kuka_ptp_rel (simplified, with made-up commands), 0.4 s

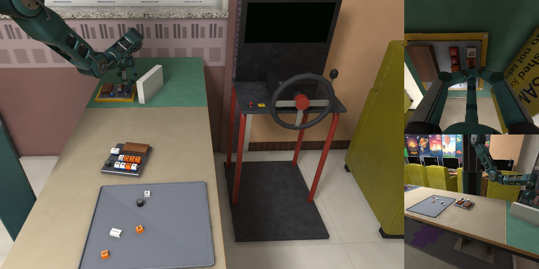R joints -29 33 69 40 -96 101, 467 293 851, 0 1 -100, 41 -91 0, 0, tips 0 -5 151, 5 3 151, -7 4 152. Torso joints 697. Base. Camera -61 -949 1495, 50 64 -58, 79 -62 1

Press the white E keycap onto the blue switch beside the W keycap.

PTP_REL {A1 0.07, A2 -0.68, A3 6.38, A4 0.43, A5 -4.16, A6 3.45}
GRIP(43.1)
